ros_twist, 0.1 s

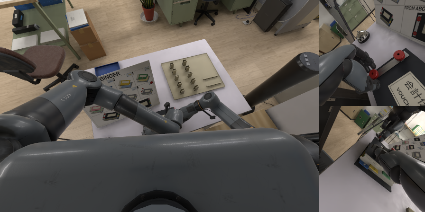R 323 -156 726, -3 24 -97, -25 94 24, 28, tips 58 103 74, 33 143 97, 6 153 102, -22 145 97. L 248 29 787, 0 0 -100, 19 -98 0, 29, tips 17 -24 124, 26 -70 125, 6 -70 124, -13 -41 65. Base. Head -4 68. Camera 104 -4 1500, 38 -3 -93, -7 -100 0

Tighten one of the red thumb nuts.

right_twist: {linear: {x: 0.000, y: 0.000, z: 0.000}, angular: {x: 0.00, y: 0.00, z: 0.00}}
right_gripper: {position: 0.013}
right_thumb: {thumb_x: 0.000, thumb_y: 0.000, thumb_z: 0.000}
right_index: {index_x: 0.000, index_y: 0.000, index_z: 0.000}
right_middle: {middle_x: 0.000, middle_y: 0.000, middle_z: 0.000}
right_ring: {ring_x: 0.000, ring_y: 0.000, ring_z: 0.000}
left_twist: {linear: {x: 0.003, y: 0.007, z: 0.003}, angular: {x: 0.00, y: 0.03, z: 2.22}}
left_gripper: {position: 0.029}
left_thumb: {thumb_x: 0.000, thumb_y: 0.000, thumb_z: 0.000}
left_index: {index_x: 0.000, index_y: 0.000, index_z: 0.000}
left_middle: {middle_x: 0.000, middle_y: 0.000, middle_z: 0.000}
left_ring: {ring_x: 0.000, ring_y: 0.000, ring_z: 0.000}
cmd_vel: {linear: {x: 0.000, y: 0.000}, angular: {z: 0.00}}
head: {pan: 0.00, tilt: 0.00}
